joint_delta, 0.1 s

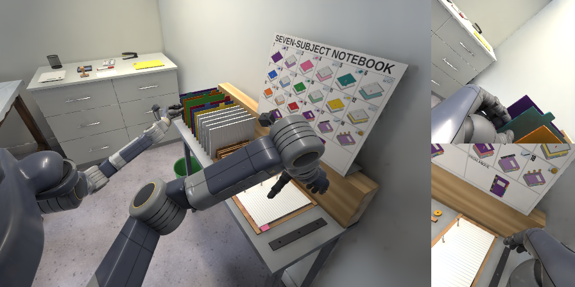R joints -38 104 58 60 -66 -98 -11, 612 -82 180, -9 20 -97, 99 -4 -10, 96, tips 15 -12 123, 21 106 124, 4 106 125, -13 107 122, -28 104 102. L joints 76 53 -60 83 -18 -40 149, 584 625 96, 99 16 0, 16 -99 0, 9, tips 15 -35 124, 21 -59 125, 4 -59 125, -13 -60 121, -27 -61 109. Torso joints 338. Base. Camera 277 -320 594, 37 71 -60, 88 -47 -1

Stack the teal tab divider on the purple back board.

L500500500500500500500501t499501500m500499500r500499501l500500500 B500500500
